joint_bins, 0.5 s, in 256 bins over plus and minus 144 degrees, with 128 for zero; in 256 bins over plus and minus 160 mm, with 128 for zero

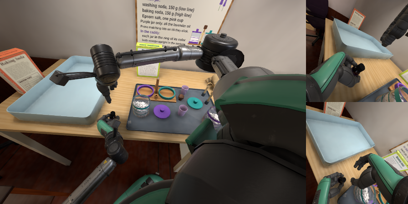R joints 98 55 -90 129 53 -88 87, 460 -146 169, 0 0 -100, 98 -22 0, 34, tips 15 22 125, 24 71 126, 6 71 125, -10 41 66, -21 39 59. L joints 35 11 -79 99 -40 -71 156, 461 -146 34, 59 -70 -40, -76 -64 1, 8, tips 6 -27 123, 17 -54 122, 6 -45 62, -10 -42 56, -22 -42 51. Torso joints 244. Base. Head -42 42. Camera 116 -56 495, 46 -50 -73, -66 -74 8

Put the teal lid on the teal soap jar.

128 128 128 128 128 128 128 90 128 128 128 128 128 128 128 128 128 128 128 128 128 128 128 128 128 128 129 128 128 128 77 132 132 129 127 118 129 128 128 136 128 128 132 128 129 133 128 128 128 128 128 128
